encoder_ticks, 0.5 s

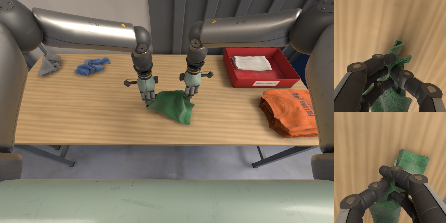R joints 103 17 -120 81 -65 16 -34, 595 -112 944, 0 0 -100, -99 -17 0, 4, tips 0 -9 144, 23 -7 143, 0 13 146, -23 2 146. L joints 104 17 -119 88 -65 14 -12, 565 93 943, 0 0 -100, 99 11 0, 3, tips 0 11 144, 23 -1 145, 0 -10 146, -23 1 145. Torso joints 781. Base. Head 0 57. Camera 126 0 1494, 54 0 -84, 0 -100 0
3219,2238,683,2975,1305,2228,1656,4,0,-9,144,23,-7,143,0,13,146,-23,2,146,3227,2240,691,3053,1310,2204,1909,3,0,11,144,23,-1,145,0,-10,146,-23,1,145,781,0,0,2048,2048,2700

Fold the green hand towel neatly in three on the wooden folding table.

3306,2265,717,3038,1245,2279,1715,0,0,1,139,23,-6,143,0,6,144,-23,-3,144,3313,2250,724,3084,1249,2271,1893,0,0,0,139,23,2,143,0,-3,144,-23,5,143,780,0,0,2048,2048,2700
